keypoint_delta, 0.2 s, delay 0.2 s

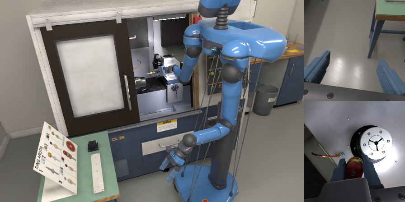R -28 852 1954, -98 19 6, 14 88 -46, 33. L 32 942 796, -60 72 -35, -29 21 93, 94. Base. Camera 1068, -2 52 86, 100 5 0

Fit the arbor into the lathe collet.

R500510500505528484496470515 L500500500 B500500500
